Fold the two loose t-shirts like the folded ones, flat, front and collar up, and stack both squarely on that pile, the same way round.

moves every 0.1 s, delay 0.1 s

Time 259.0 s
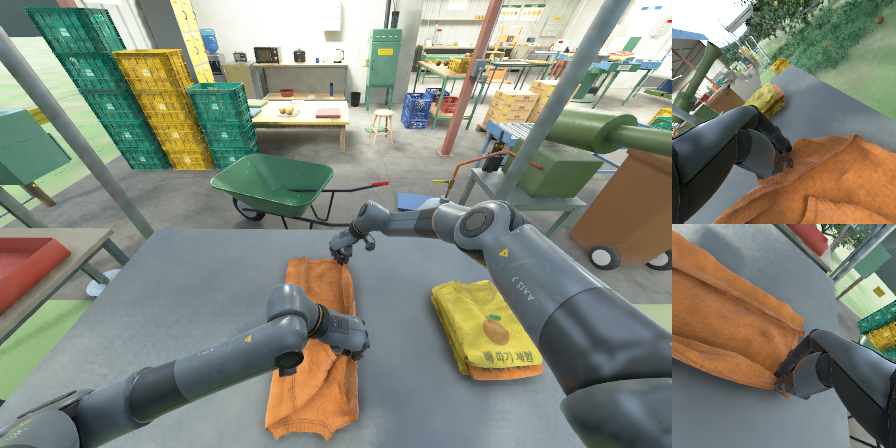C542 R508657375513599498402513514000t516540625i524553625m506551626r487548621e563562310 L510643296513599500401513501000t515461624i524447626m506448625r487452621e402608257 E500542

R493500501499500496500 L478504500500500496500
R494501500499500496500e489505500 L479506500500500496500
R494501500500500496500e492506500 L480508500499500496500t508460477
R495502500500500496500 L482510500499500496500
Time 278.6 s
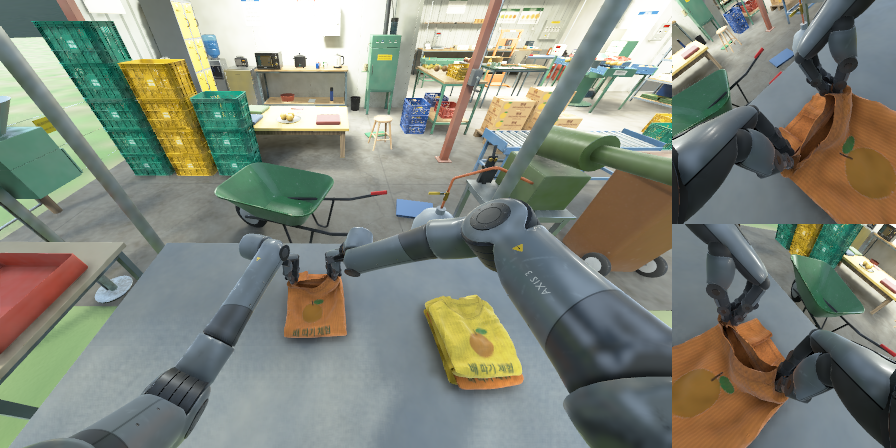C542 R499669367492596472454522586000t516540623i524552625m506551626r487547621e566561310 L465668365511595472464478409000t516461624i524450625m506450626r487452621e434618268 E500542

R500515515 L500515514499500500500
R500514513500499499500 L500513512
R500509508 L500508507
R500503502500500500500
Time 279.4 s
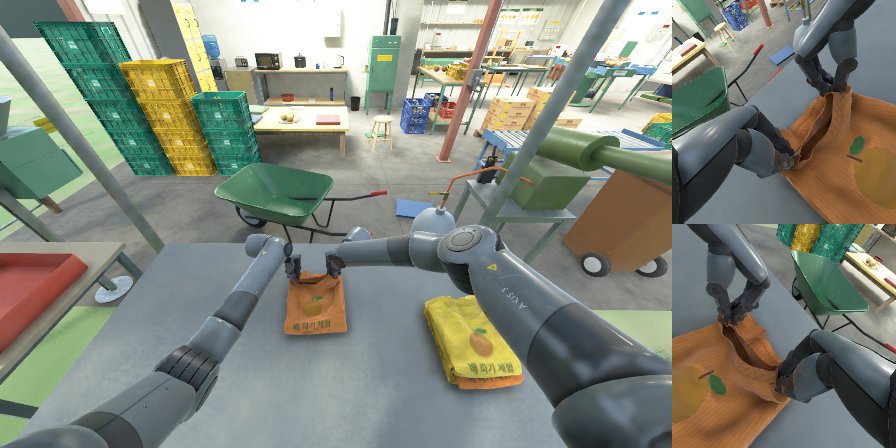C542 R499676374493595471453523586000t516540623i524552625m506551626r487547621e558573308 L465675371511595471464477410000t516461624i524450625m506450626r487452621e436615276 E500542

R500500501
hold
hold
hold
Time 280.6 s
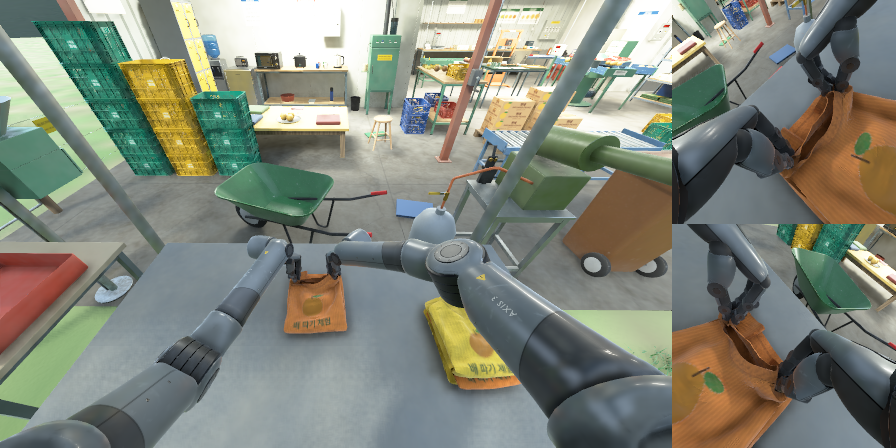C542 R499680375493595470453523585000t516540623i524552625m506551626r487547621e554578306 L465679373511595471465477409000t516461624i524450625m506450626r487452621e437613279 E500542

R500500502502500500500t507539478i498475487m500485491 L501500501501500500500t507459477i498525487
R500500503503500500500t505528486i499484492m500492494r500506501 L500500502503500500500t505470485i499516492m500507494r500495500
R500500503503500500500t502504496i500504499m500508499r499515501 L500500503504500501500t502494496i500497499m500492498r499490500
R499499503504500500500t501487500i501510499m500517499r498518501 L500499503504500501500t501512500i502484501m500483499r498477502
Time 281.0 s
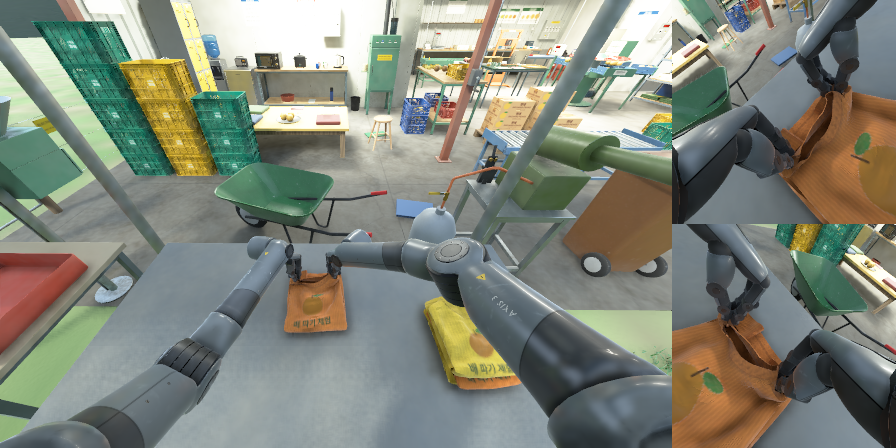C542 R499680376493596473453521586000t516540623i524553625m506552626r487550621e555578306 L465679374511596474465479409000t516461624i524449625m506449625r487450621e437613278 E500542

R499499502504500500500t501483500i502516499m500516499r499513500 L500499502503500500500t501516500i502481500m500483500r498483501
R500500502504500500500t500481501i502516499m500513499r499509500 L499500502503500500500t501518501i502482499m500486500r499489499
R500501502504500500500t500491501i501509500m500505500r500505499 L499500503504500500500t500509500i501493499m500494500
R500500503504500500500t500498500i500502500 L500500503504500500500t500502500m500499500r500499499
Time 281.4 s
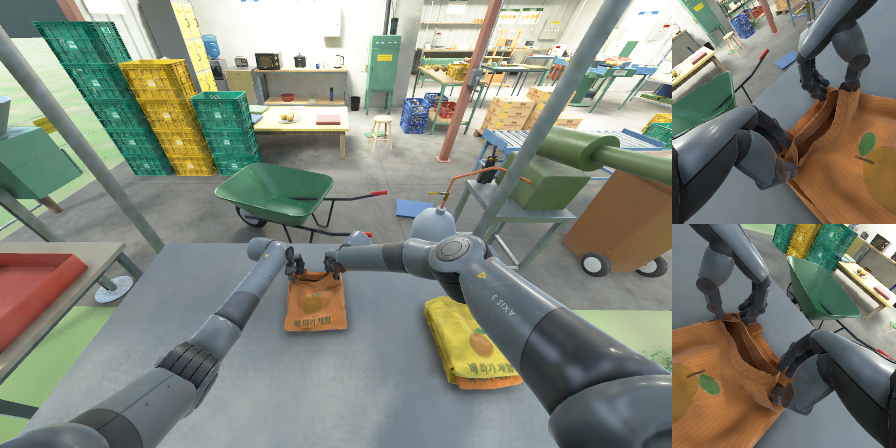C542 R499680378493597479453516587028t517524623i526569624m506569624r486567621e555577307 L465679375511597479465484408029t517476623i526430624m506431624r486432621e436614277 E500542

R499499503503500500500t500501501i500499501r500502500e497495502 L500500503504500500500
R500500503503500500500e497496501 L500500503504500500500i500501500
R500500504505500500500e500499501 L500500503504500500500
R499499505505500500500e503502499 L500499504505500500500
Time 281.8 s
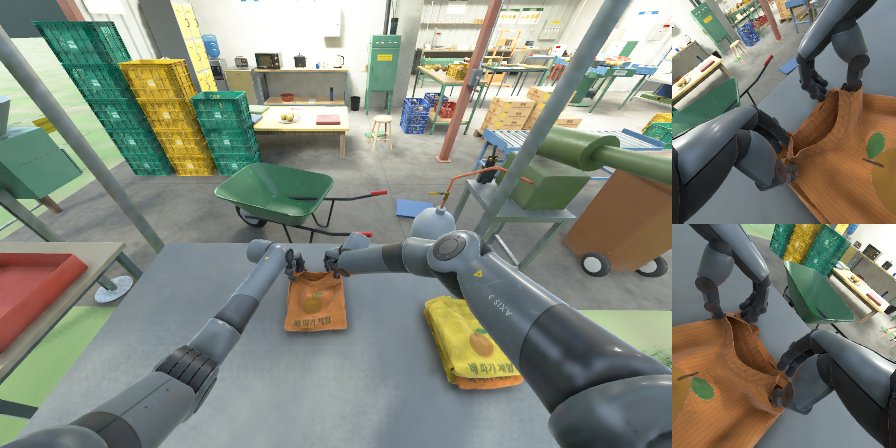C542 R499680379493598484453511588029t517524624i526569625m506570625r485569621e555575307 L465679377511598485465490407029t517476623i526430624m506431625r485431621e436615276 E500542

R499499506506500500500 L500499507506500500500
R500500508507500500500 L499499509506500500500
R500500510507500500500 L499499512507500500500
R499500514507500500500 L499500514507500500500
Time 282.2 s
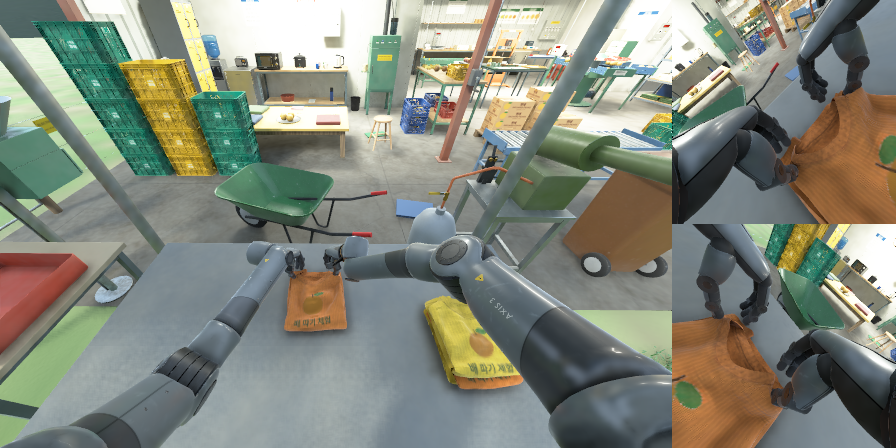C542 R498679383493600493453503588029t517524624i526569625m506570625r485570621e556577307 L464678381511599494465498406029t517476623i526431624m506431625r485431621e436615275 E500542

R498500518507500500500 L499499518507500500500
R498499521507500501500 L498498521507500500500
R499496515505500501500 L498496516505500500500
R500492507504500500500 L498494508504500500500
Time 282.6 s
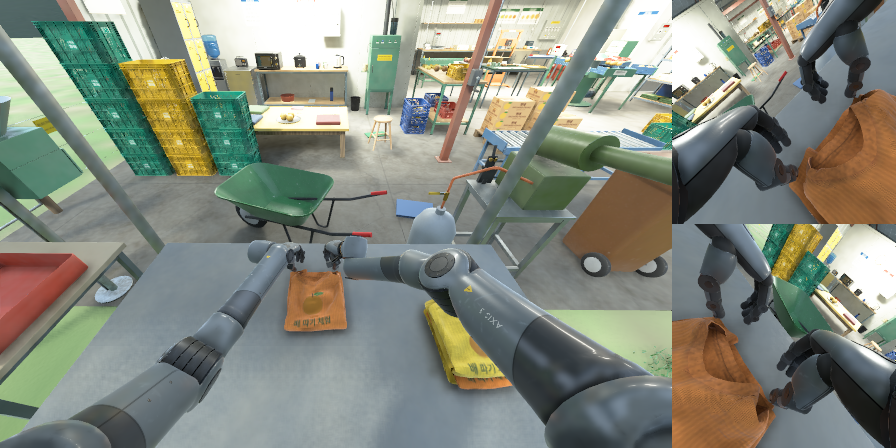C542 R498679391493600503453494588029t517524624i526569625m506570625r485570621e552583304 L464678389511599504465508407029t517476623i526431624m506431625r485431621e438612279 E500542

R501487502 L499488502503500500500
R500483500502500500500 L500483500502500500500
R500479500502500500500 L500480500502500500500
R500481500502500500500 L500482500
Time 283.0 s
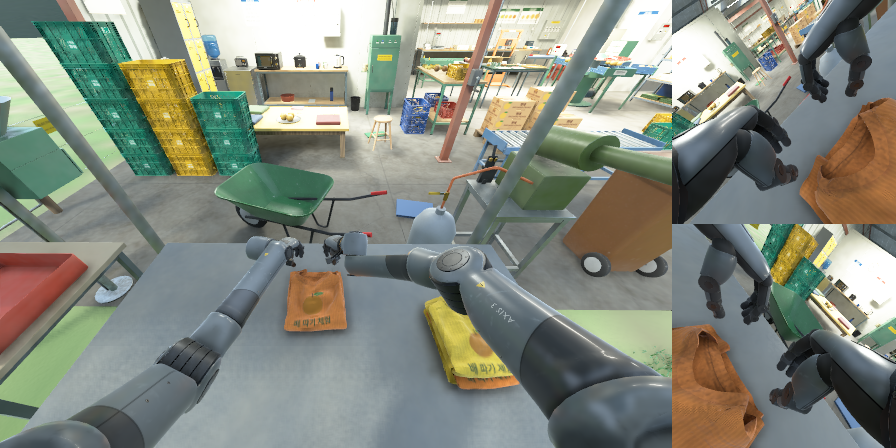C542 R498673392493600507453491588029t517524624i526569625m506570625r485570621e557582305 L463672391511599508465511407029t517476623i526431624m506431625r485431621e437613278 E500542

R500489500 L500489500501500500500
R500497500
hold
hold
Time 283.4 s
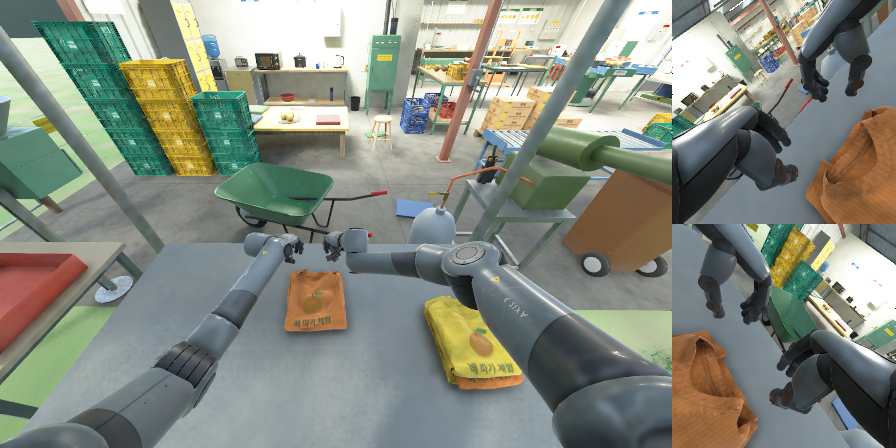C542 R498669392493599508453490588029t517524624i526569625m506570625r485570621e561579306 L463668391511599509465512407029t517476623i526431624m506431625r485431621e435614277 E500542

R500497488501501500500t500498500i500502500m500502500r500502500 L501496489501500500500t500503500i500497500m500497500r500496500
R501492476502501501500t500492500i501508500m500507500r499508500 L501492476502500501500t500508500i501492500m500492500r499491500
R503489468504501502500m500508500e538505492 L501491467503499501500m500492500
R503489465504501501500e536506488 L503490464504499501500
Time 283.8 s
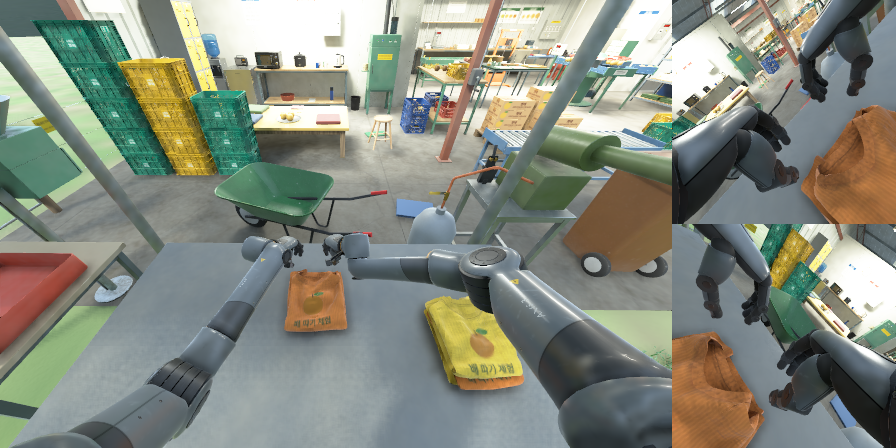C542 R498667385493599510454488588037t517520624i526574625m506574625r485574621e569580304 L464666384510599511465514407038t517480624i526426624m506426625r485425621e434617271 E500542

R502493462504502501500e533509485 L503493461504499501500
R501495460504502502500e530511483 L503495460504499501500
R501498458504501502500e527511482 L503498458504499501500
R503500456504501501500 L505500456503499500500
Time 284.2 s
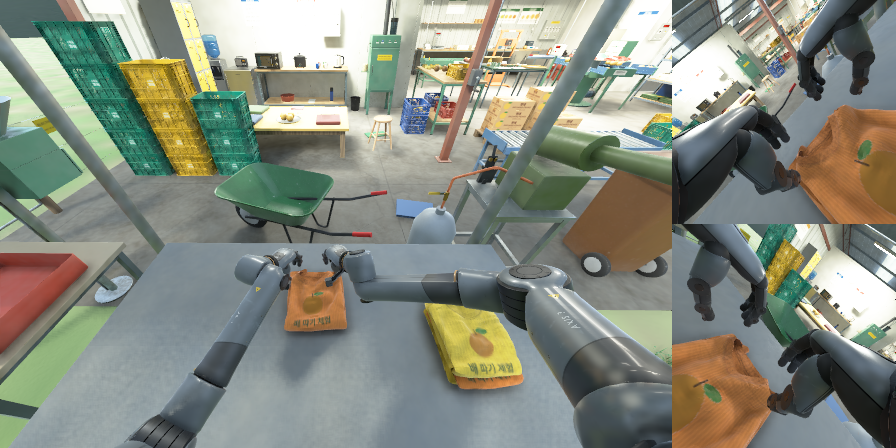C542 R499663369491598517457481588045t517516624i526577625m506578625r485577621e584584298 L464663367508598518466520408044t517484623i526423624m506422625r485422621e432624252 E500542

R503503454503502501500 L506502455503499499500
R503506453502502501500 L506505454503499499500
R503509456502501501500e515513480 L506508456503500499500e494497455
R502510459502501501500e512512482 L506510460502500499500e491494460
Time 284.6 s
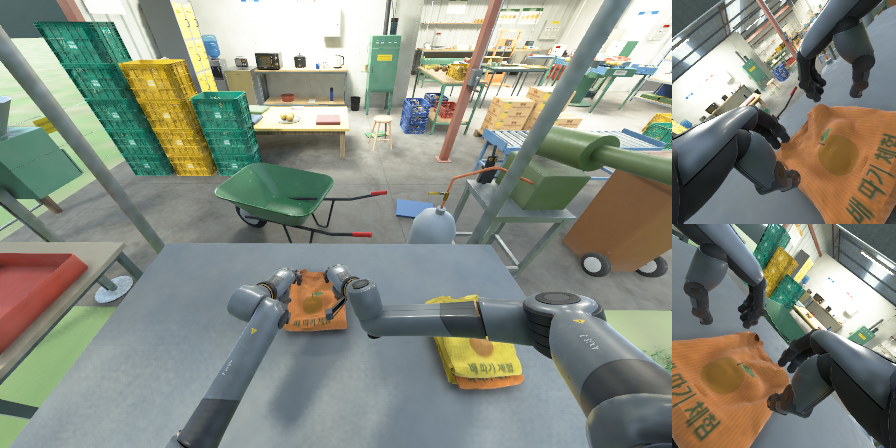C542 R500665349490597522459476588045t517516624i526577625m506578625r485578621e593590289 L467664348508597523468525408045t517484623i526423624m506422625r485422621e434627231 E500542

R502513465502501501500e508513483 L506512466501500499500e499494465
R501515471e505513485 L505514471501500499500e505495470
R502519477e501513487 L504518477e506496477
R501521482500500501500e498512490 L503521483e505497485
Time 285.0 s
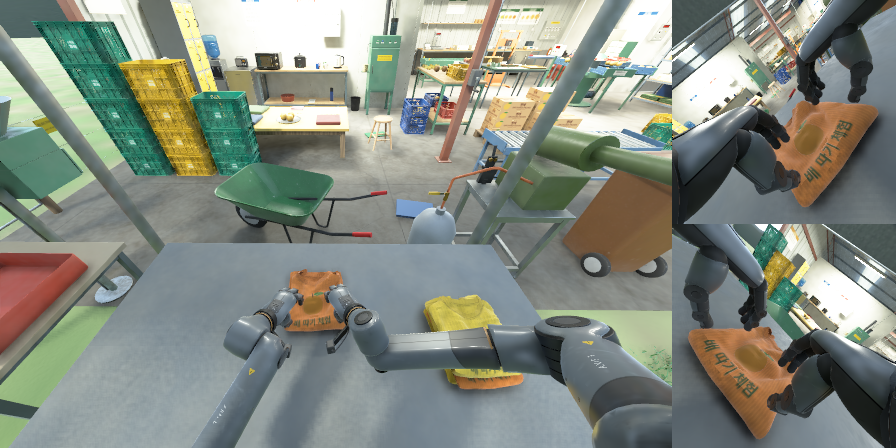C542 R501670335489596525461473588045t517516624i526577625m506578625r485578621e597596281 L469670333509596526469527409045t517484623i526423624m506422625r485422621e433624215 E500542

R500514491 L501514491e503498493
R499505498500500500500 L500505498e501499498
hold
hold
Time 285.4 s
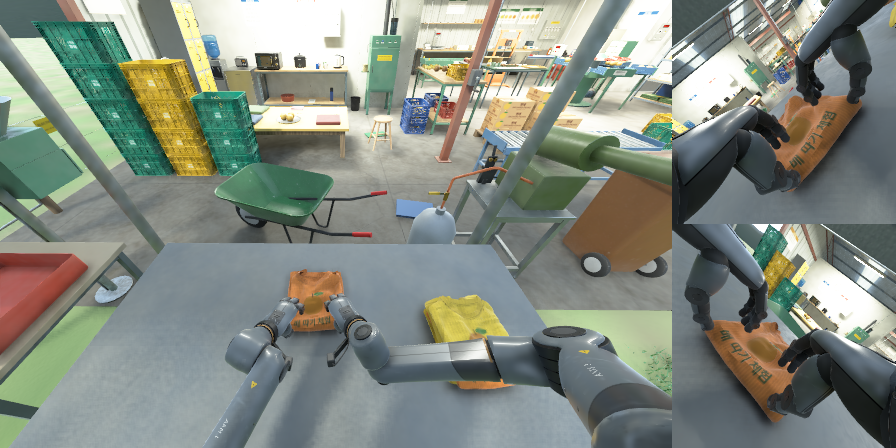C542 R501675331488596525461472588045t517516624i526577625m506578625r485578621e596599278 L469675330509596526469527409045t517484623i526423624m506422625r485422621e434623211 E500542

R501504500 L500504499
R501508499 L500508499
R500511499 L500511499
R499513499 L500512500
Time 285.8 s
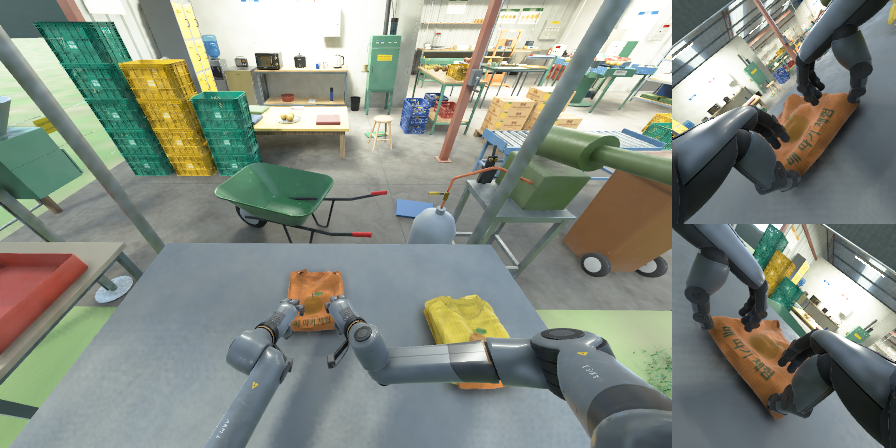C542 R501678331489596525461472588045t517516624i526577625m506578625r485578621e595601278 L469678330509596525469527409045t517484623i526423624m506422625r485422621e435623211 E500542

R500514499 L500513500e500501502
R500513499 L500513499e497500502
R500512499 L500511499e496500502
R500510499 L500509499e496500502
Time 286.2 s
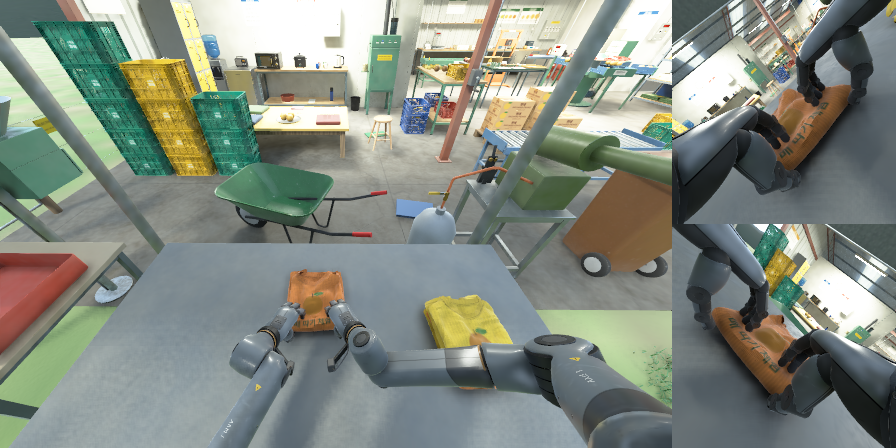C542 R501683331489596525461472588045t517516624i526577625m506578625r485578621e594603276 L469683330509596525469527409045t517484623i526423624m506422625r485422621e435624212 E500542

L500505499e497500501
Le499500500
hold
hold
R500501502t500507500i499494500m500495500r500495500 L500501502t500495500i500504500m500505500r500505500
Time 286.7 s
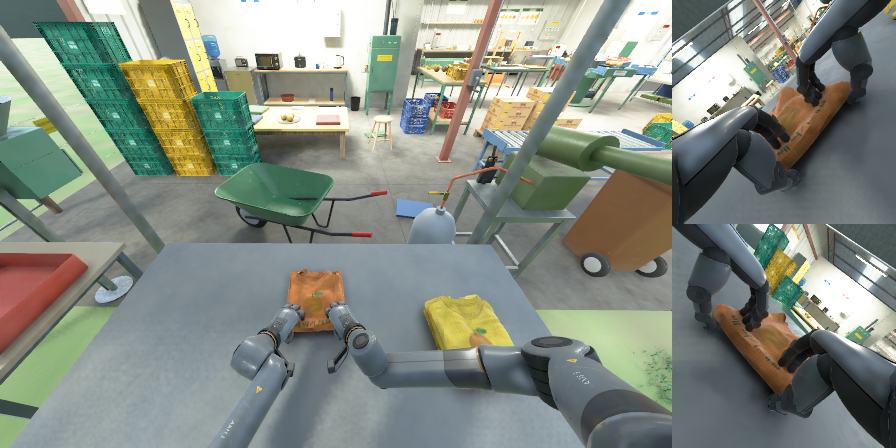C542 R501685331489596525461472588044t517517624i526577625m506578625r485578621e593604276 L469684330509596526469527409044t517483623i526423624m506422625r485422621e433624213 E500542

R500501504 L500501504
R500501505m500495500r500495500 L499501505i500504500m500505500
R500500504t500505500i499494500m500494500r500495500 L499500504t500496500i500504500m500505500r500505500
R500500503t500504500i499494500m500494500r500495500 L500500503t500497500i500504500m500505500r500505500
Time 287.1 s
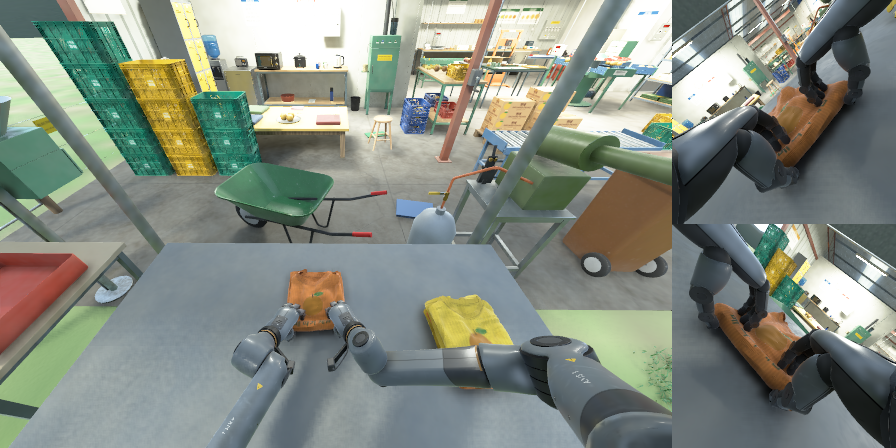C542 R501685332489596525461473588032t517523624i526572625m506573625r485572621e592604276 L469684331509596525469527409035t517479623i526427624m506428625r485427621e433624214 E500542

R500500503t500504500i499494500m500494500r500495500 L500500502t500497500i500504500m500505500r500505500
R500500503t500504500i499494500m500494500r500494500 L500500503t500497500i500504500m500505500r500505500
R500500503t500504500i499494500m500494500r500494500 L500501503t500496500i500504500m500505500r500505500
R500500504t500505500i499493500m500494500r501494500 L500501503t500496500i500504500m500505500r500505500
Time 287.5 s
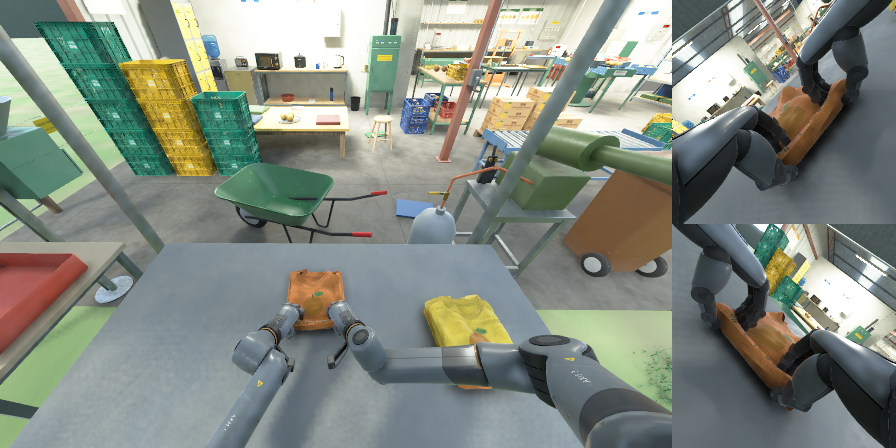C542 R501685333489596525461472588021t517528624i525564625m506565625r486566621e592604277 L469685332509596526469527409026t517475623i525431624m506434625r486433621e433624215 E500542

R500500504t500505500i499493500m500494500r501494500 L500500503t500496500i500504500m500505500r500505500
R500501503t500506499i499493499m500494499r501494500 L500500503t500496500i500504500m500505500r500505500
R500501502t500506499i499492499m500494499r501494500 L500501503t500496500i500504500m500506500r500505500
R500501502t500506499i499492499m500494499r501494499 L499501503t500495500i500504500m500506499r500505500
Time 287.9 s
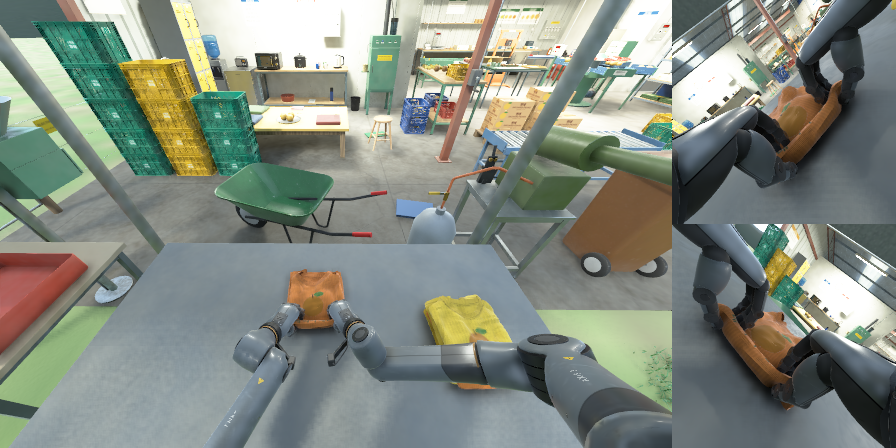C542 R501686335489596525461472588010t517532624i524558625m506559625r486559621e592604277 L469685333509596526469527409018t517471624i525436624m506439625r486439621e433625216 E500542

R500501502m500495500r501494499 Lt500495500i500504500m500506499r500505500
Rt500501500i499492499m500495500r501494500 Lt500495500i500504500m500506499r500505500
Ri500497499m500494500r500495500 Lt499495500i500505500m500506500r500505500
Rm500493499r500495500 L500502500t499494500i500505500m500506500r500506500
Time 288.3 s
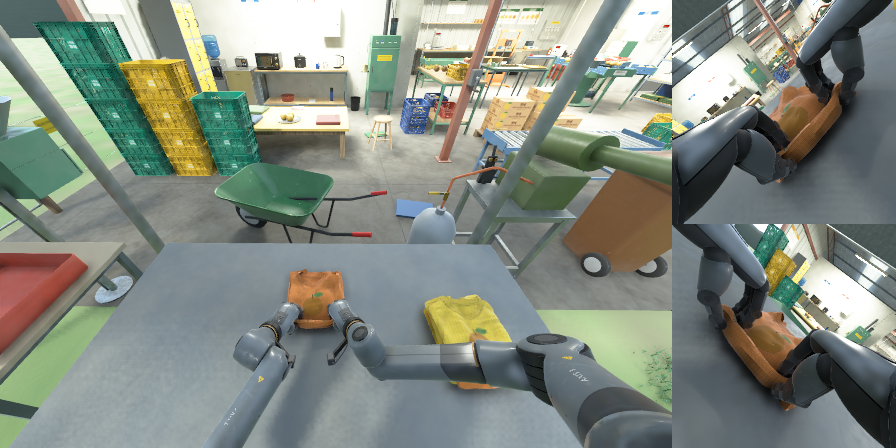C542 R501685335488596525461472588007t517531624i524554626m506554625r487553621e591604277 L469685334509596526469527409009t518468624i525440625m506443625r487444621e433625217 E500542

Rt500505499i500498499m500495499r500496499 Lt499493499i499506500m500507499r501506500
Rt501522494i499488496m500494497 Lt500497499i499507499m500502498r501506499
Rt504536485i498480491m500491494 Li499508499
Rt506546477i498474486m500487492 Li499508499
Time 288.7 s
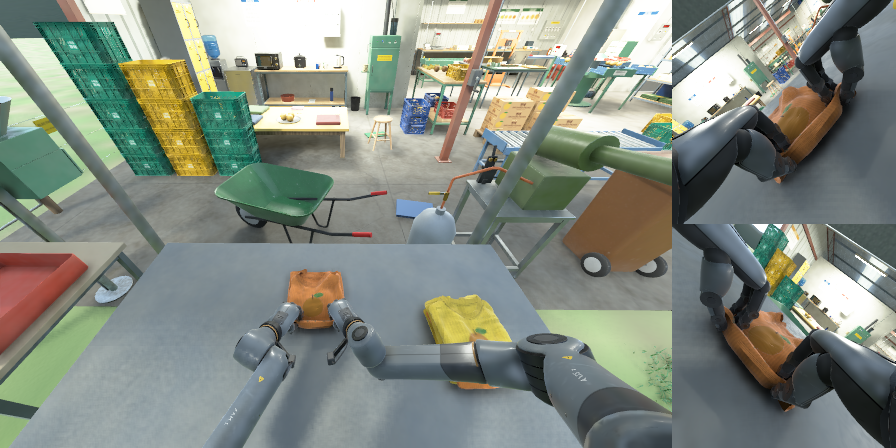C542 R500685335488596525461472588004t517531625i524551625m506551626r487549621e591604278 L469685334509596526469528409007t517467625i524443626m506445626r487450621e433625217 E500542

Lt500489497i500506498m500504498r500502500
Lt502474490i499514493m500509496
R501502501 Lt505460481i498521488m500513494
Lt506457477i498524486m500514493
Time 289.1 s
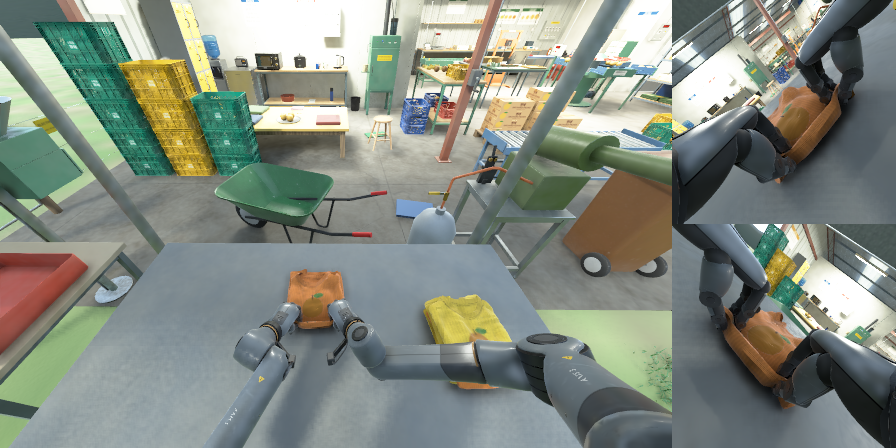C542 R500685335488596525461472588002t517533624i524551625m506552625r487549621e591604278 L469685334510596526469528409003t517466624i524446626m506446625r487451622e433625217 E500542

Ri498473486 Li498524487
hold
L499501500
R501496501 L499496500
R502489501e505492505 L499489501
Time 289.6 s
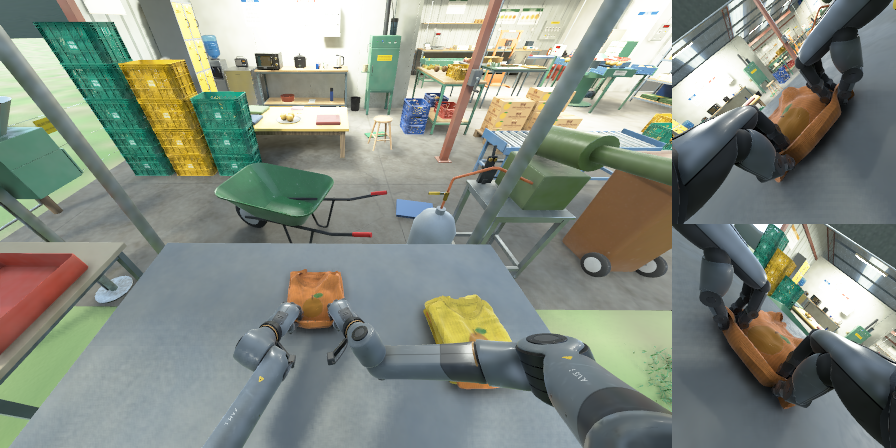C542 R500685335488596525461472588002t517533624i524551625m506552625r487549621e591604278 L469684334509596526469527409002t517463623i524444625m506445625r487451622e433625217 E500542

R502483502 L499483502
R502480503 L498480503
R501477504 L499477504
R501476504r500499500 L499476505
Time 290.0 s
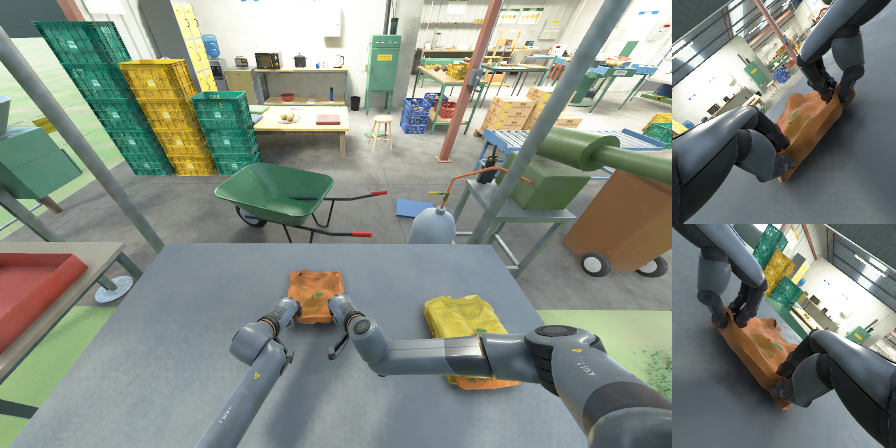C542 R501678336488596525461472588002t517533624i524551625m506552625r487549621e594600279 L469677335509596525469527409002t517463623i524444625m506445625r487451622e431624217 E500542

R501476506e506486508 L499475506
R500475508 L499474508
R500474510 L499474511
R500474512 L499474513
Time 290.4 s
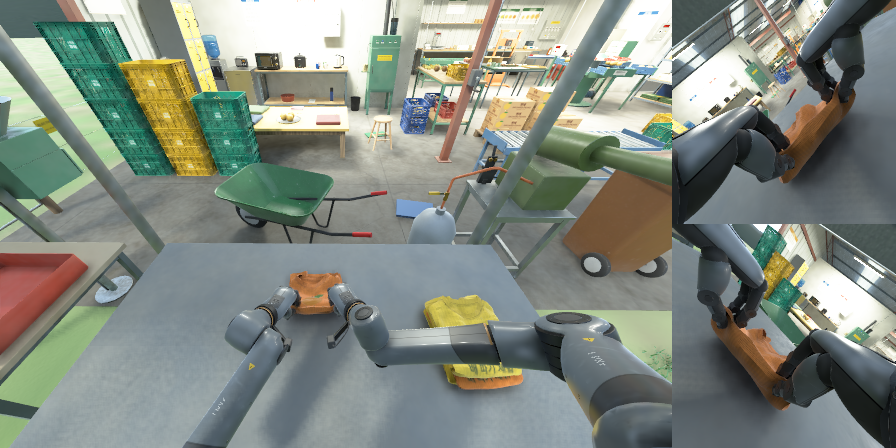C542 R501667339488596525461472588002t517533624i524551625m506552625r487548621e597595282 L469666338510596525469527409002t517463623i524444625m506445625r487451622e429624219 E500542

R500474514 L498473514
R500474515e502483512 L498473515
R500474517 L498474517
R500474518 L498474519
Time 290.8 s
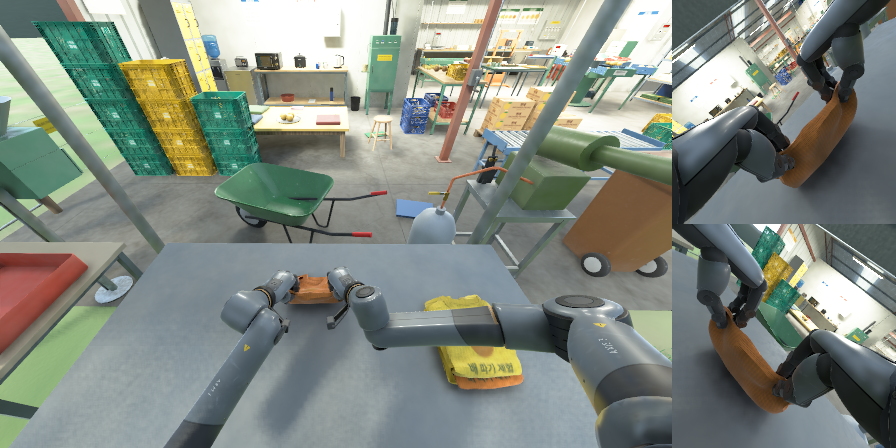C542 R501655346488596525461472588002t517533624i524551625m506552625r487548621e598588286 L469655344510596525469527409002t517463623i524444625m506445625r487451622e427624225 E500542

R499475520 L498474521
R500475521 L498475522
R501476522e498482511 L498476523
R501477523e497481511 L499477524
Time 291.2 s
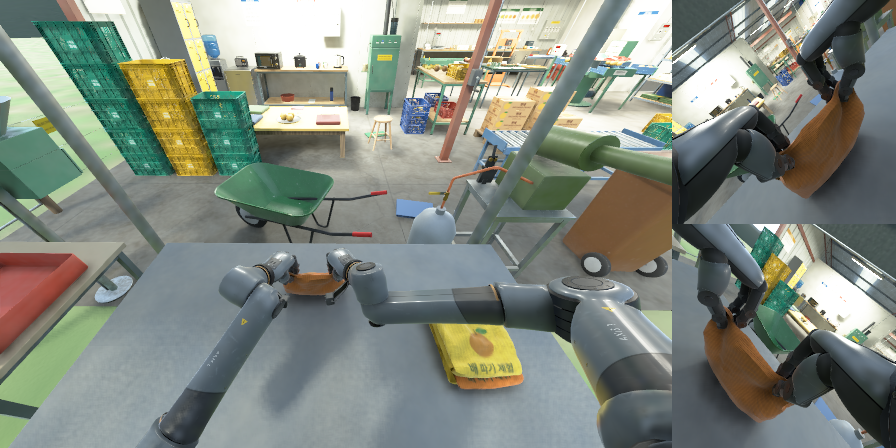C542 R500644354488596525461472588002t517533624i524551625m506552625r487548621e598582290 L468644353510596525469527409002t517463623i524444625m506445625r487451622e425625236 E500542

R500478524 L499478524
R501479524 L498478525
R501479522 L499478523
R501478520 L499478520
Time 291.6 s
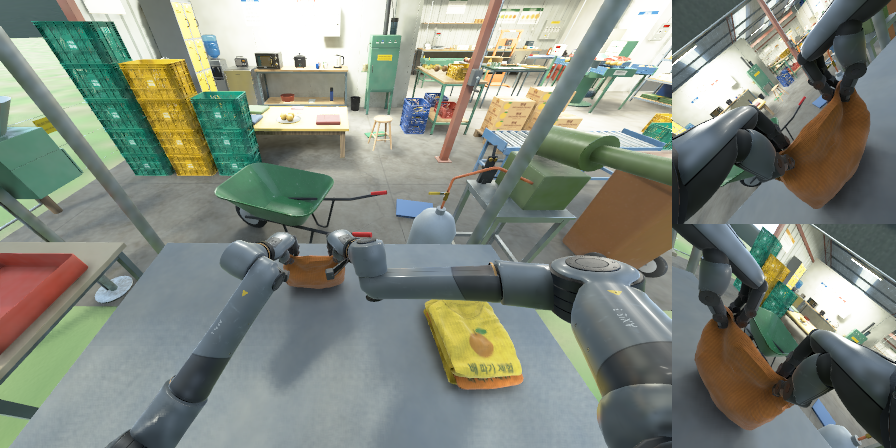C542 R500635364488596525461472588002t517533624i524551625m506552625r487548621e597575295 L468635363510596525468527409002t517463623i524444625m506445625r487451622e425623248 E500542

R501477516 L499477515501498501500
R502477512500499500500e501481505 L500477511
R505477510500498500500 L503476508500498500500
R506477509500498499500 L504476507500498500500
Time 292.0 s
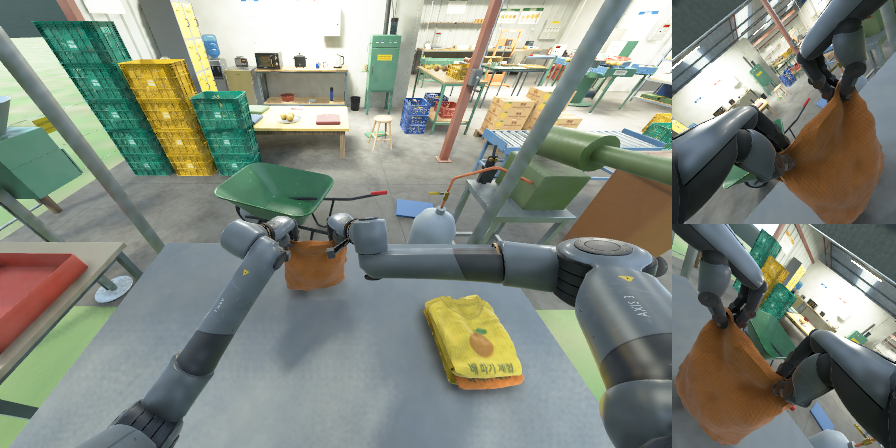C542 R501625371488596525460473588002t517533624i524551625m506552625r487548621e596568297 L469625369509596526470527409002t517463623i524444625m506445625r487451622e426621257 E500542

R507477508500498499500 L505477506500498500500
R508478507500498500500 L506477505500498500500
R507479505 L506478504
R507480503500499500500 L506480502501498500500
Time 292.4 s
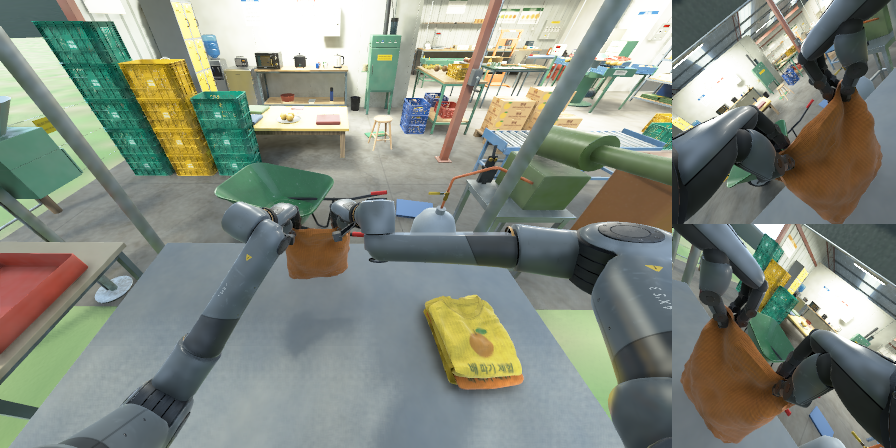C542 R503615374487596524458473586002t517533624i524551625m506552625r487548621e598561297 L471615371508596526473527408002t517463623i524444625m506445625r487451622e428619264 E500542

R505487501 L503486501
R503495501
hold
Rt506543477
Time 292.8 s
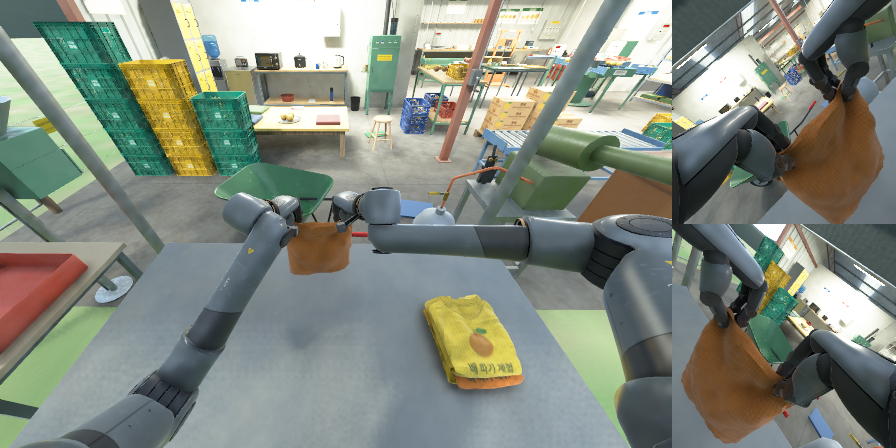C542 R505611374487596524457473586002t517533624i524551625m506552625r487548621e599557297 L472610372508596526474528407002t517463623i524444625m506445625r487451622e429618268 E500542

hold
L500499500
hold
hold
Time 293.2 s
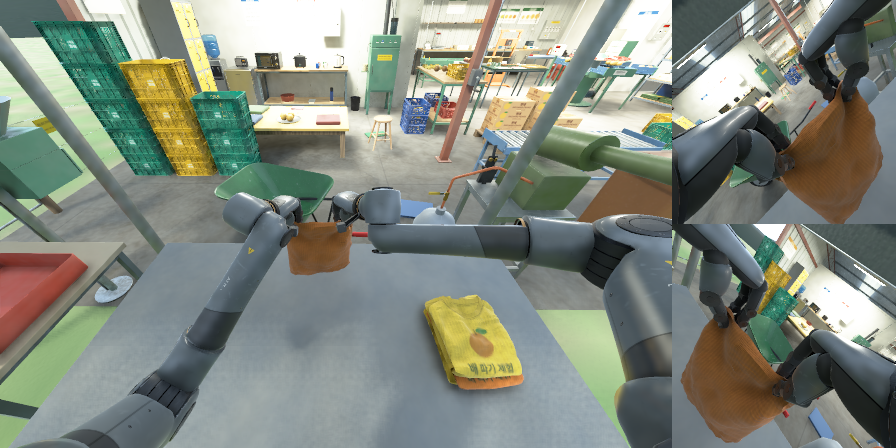C542 R505611374487596524457473586002t517533624i524551625m506552625r487548621e600557297 L473610372508596526474528407002t517463623i524444625m506445625r487451622e429618268 E500542

R501500500
hold
hold
hold
